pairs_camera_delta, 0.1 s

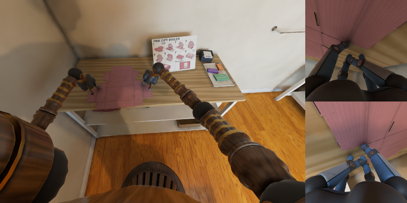R -53 -176 1076, -33 18 93, -57 -82 -4, 0, tips 0 26 162, 32 5 189, -1 35 190, -31 3 189. L -522 -130 1033, -12 16 98, -23 96 -18, 0, tips 0 -26 162, 38 -6 188, -1 -35 190, -32 -4 190. Base. Head 8 55. Camera 1608, 0 -57 -82

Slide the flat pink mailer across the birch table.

R: position x=+0 y=+1 z=+1 rotation rx=-0.2 ry=-0.1 rz=+0.1 thumb thumb_x=+0 thumb_y=+1 thumb_z=-1 index index_x=+0 index_y=+0 index_z=+0 middle middle_x=+0 middle_y=-2 middle_z=+0 ring ring_x=-5 ring_y=-1 ring_z=+1 | L: position x=+0 y=+1 z=+1 rotation rx=-0.1 ry=-0.1 rz=+0.1 thumb thumb_x=+0 thumb_y=-1 thumb_z=-1 index index_x=+2 index_y=+2 index_z=+2 middle middle_x=+0 middle_y=+2 middle_z=+0 ring ring_x=+1 ring_y=+0 ring_z=-1 | head pan=+0.2 tilt=+0.0
